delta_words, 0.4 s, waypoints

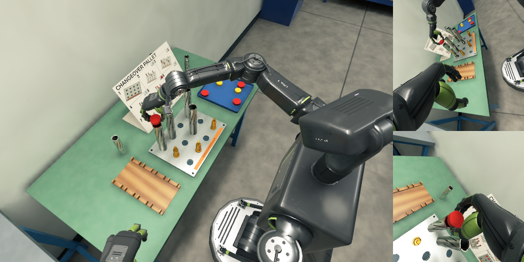R -174 715 541, 0 100 0, -99 0 11, 38, tips 15 19 124, 23 73 125, 6 73 125, -11 43 56, -22 41 51. L -155 641 49, 0 100 0, -10 0 -100, 52, tips 15 -14 124, 24 -80 125, 6 -80 125, -10 -40 66, -22 -39 59. Base. Camera 977, 0 83 56, 100 0 0

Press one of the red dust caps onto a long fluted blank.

R down 6 near 1 close 15t502529492i498484496m500485495r500500500l500500500 L right 0 tipaway 0 open 1t500500499i500500500m501500501r500500500l500500500 B500500500
